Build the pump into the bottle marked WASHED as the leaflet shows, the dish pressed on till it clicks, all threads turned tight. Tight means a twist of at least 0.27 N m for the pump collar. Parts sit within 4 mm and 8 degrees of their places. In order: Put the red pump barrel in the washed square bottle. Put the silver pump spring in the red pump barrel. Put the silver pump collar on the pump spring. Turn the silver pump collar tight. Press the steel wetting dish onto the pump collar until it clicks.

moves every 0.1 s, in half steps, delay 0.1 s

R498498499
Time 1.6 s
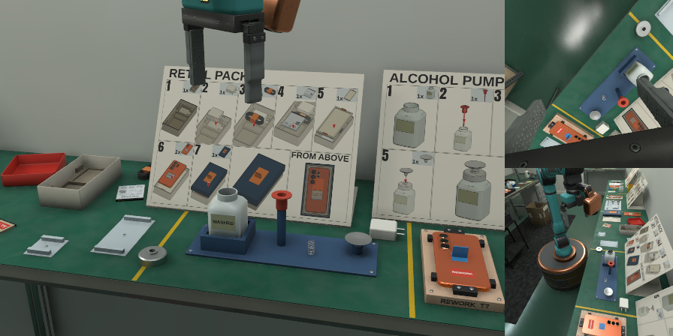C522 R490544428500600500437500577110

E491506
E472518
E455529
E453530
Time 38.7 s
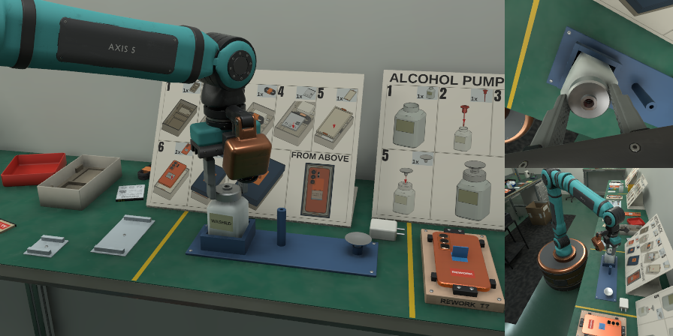C522 R488602473500600500594500534048

R498498499500530500500
R498498499500526500500
R498498500500522500500
R498498500500520500500
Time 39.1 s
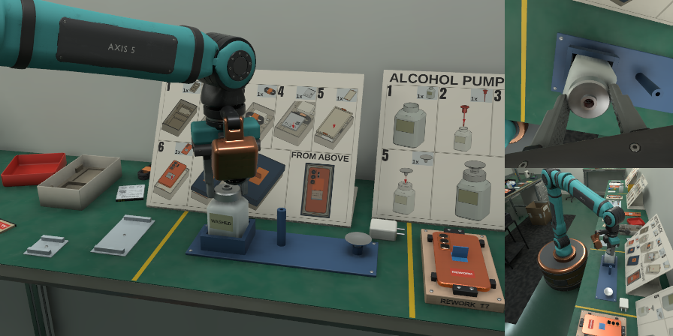C522 R488602473500600500599500515048

R498498500500520500500
R498498500500520500500
R498498498500518500500
R498498498500514500500
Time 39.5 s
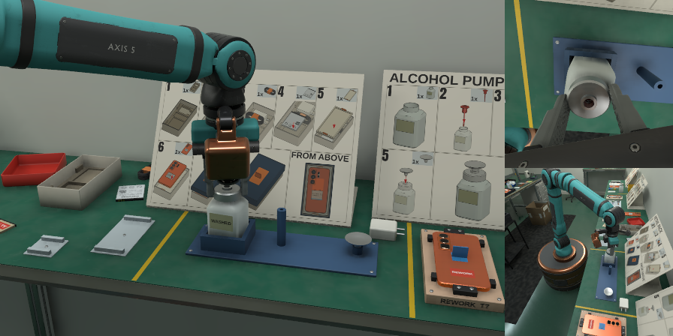C522 R488602473500600500600500505048

R498498498500512500500
R498498500500496500500
hold
hold
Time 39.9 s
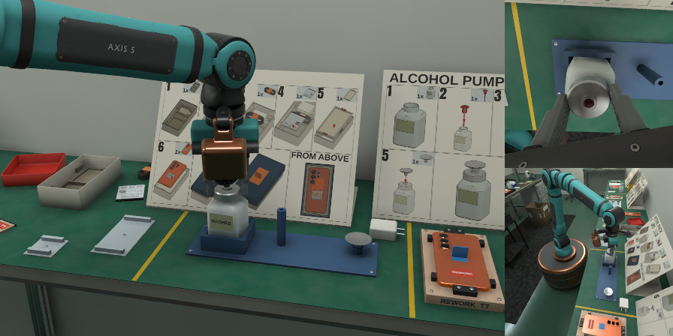C522 R487602473500600500600500505048

hold
hold
R498498498500500500514
hold
hold
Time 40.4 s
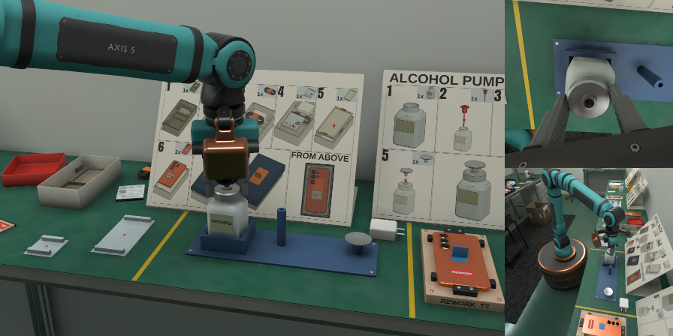C522 R487602473500600500600500505062

hold
R500488498
R500474498
R514460497
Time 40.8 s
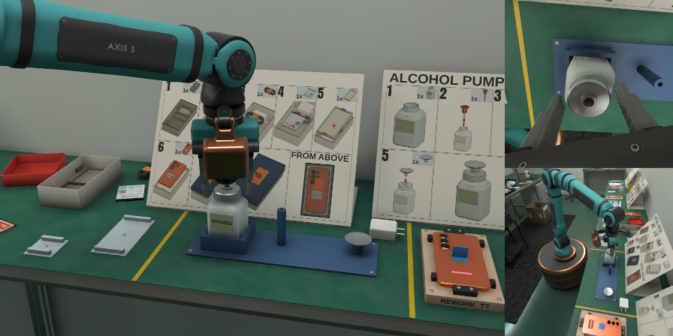C522 R488601473500600500600500505062

R540454492
R573462486500502500500
R597476479
R611490476
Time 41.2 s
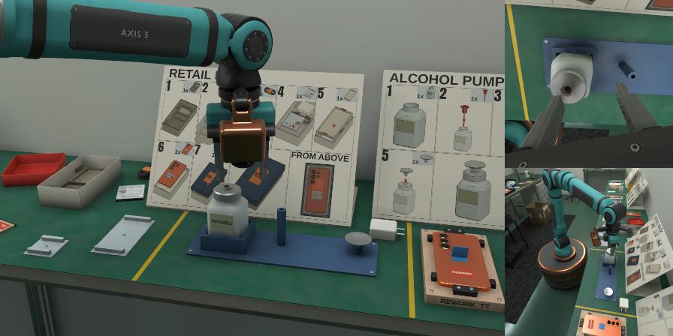C522 R499594471500600500600500505062

R615496476
R615498475500502498500
R613498475
R613502475
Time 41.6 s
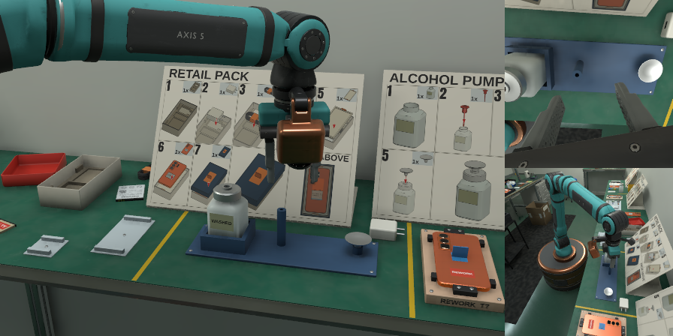C522 R524593466500600500600500504062

R611508478500502500500
R601530480
R583558483
R554586488
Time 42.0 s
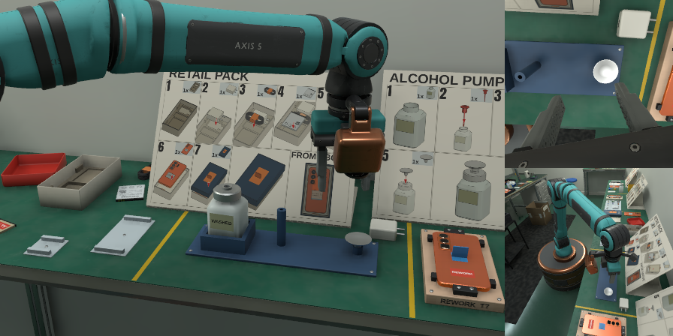C522 R542601462499600500600501503062

R528600493
R508598498498502498500
R500580500
R496552500
